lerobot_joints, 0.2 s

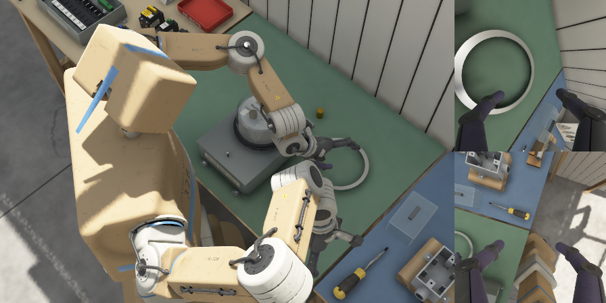R joints 141 30 -125 119 -71 26 -55, 367 -280 272, 12 -12 -99, -71 -71 0, 84, tips 0 -51 146, 0 50 147. L joints 85 -4 -108 75 -63 -46 -13, 538 38 92, 71 0 -71, 71 0 71, 85, tips 0 51 146, 0 -51 147. Torso joints 534. Base. Camera 128 -659 1439, 6 51 -86, 97 -23 -6
{"right_j1.pos": 141.0, "right_j2.pos": 30.1, "right_j3.pos": -124.6, "right_j4.pos": 119.1, "right_j5.pos": -70.9, "right_j6.pos": 25.8, "right_j7.pos": -54.8, "right_grip.pos": 67, "right_thumb_x.pos": 0.0, "right_thumb_y.pos": -50.8, "right_thumb_z.pos": 146.0, "right_index_x.pos": 0.0, "right_index_y.pos": 50.0, "right_index_z.pos": 146.5, "left_j1.pos": 85.1, "left_j2.pos": -4.4, "left_j3.pos": -107.5, "left_j4.pos": 75.3, "left_j5.pos": -62.7, "left_j6.pos": -45.8, "left_j7.pos": -13.5, "left_grip.pos": 67, "left_thumb_x.pos": 0.0, "left_thumb_y.pos": 50.6, "left_thumb_z.pos": 145.8, "left_index_x.pos": 0.0, "left_index_y.pos": -50.7, "left_index_z.pos": 146.9, "t1.pos": 534.4, "forward.pos": 0.0, "left.pos": 0.0, "turn_left.pos": 0.0}

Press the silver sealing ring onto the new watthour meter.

{"right_j1.pos": 140.1, "right_j2.pos": 29.9, "right_j3.pos": -124.4, "right_j4.pos": 118.6, "right_j5.pos": -70.3, "right_j6.pos": 25.2, "right_j7.pos": -53.5, "right_grip.pos": 69, "right_thumb_x.pos": 0.0, "right_thumb_y.pos": -53.8, "right_thumb_z.pos": 146.0, "right_index_x.pos": 0.0, "right_index_y.pos": 53.2, "right_index_z.pos": 146.5, "left_j1.pos": 85.7, "left_j2.pos": -2.7, "left_j3.pos": -107.9, "left_j4.pos": 76.4, "left_j5.pos": -60.6, "left_j6.pos": -44.4, "left_j7.pos": -15.5, "left_grip.pos": 67, "left_thumb_x.pos": 0.0, "left_thumb_y.pos": 51.4, "left_thumb_z.pos": 146.1, "left_index_x.pos": 0.0, "left_index_y.pos": -51.1, "left_index_z.pos": 146.9, "t1.pos": 534.4, "forward.pos": 0.3, "left.pos": 0.0, "turn_left.pos": 0.0}
